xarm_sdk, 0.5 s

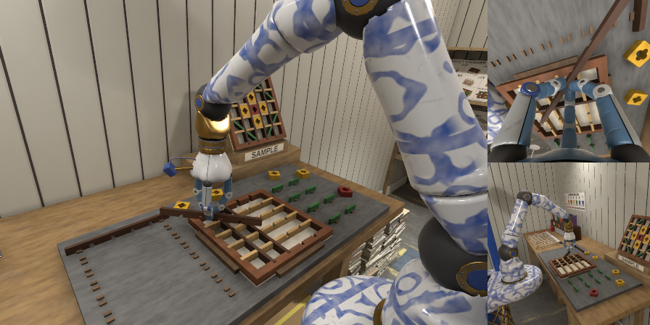R 472 175 92, -2 3 -100, 80 -60 -3, 2, tips 0 -13 146, 6 5 145, -5 5 145. Base. Camera -33 403 452, 78 -48 -39, -51 -86 4
arm.set_servo_cartesian([472.4, 175.2, 91.6, -178.1, -1.0, 52.9])
arm.set_gripper_position(14)
arm.move_thumb(0.0, -12.9, 146.1)
arm.move_index(5.6, 5.2, 144.5)
arm.move_middle(-4.8, 5.2, 145.1)
base.move(0.0, 0.0, 0.0)

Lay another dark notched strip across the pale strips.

arm.set_servo_cartesian([458.3, 99.4, 90.9, -177.3, -0.7, 31.8])
arm.set_gripper_position(108)
arm.move_thumb(0.0, 9.6, 132.6)
arm.move_index(-17.3, -10.3, 124.9)
arm.move_middle(18.8, -10.7, 124.6)
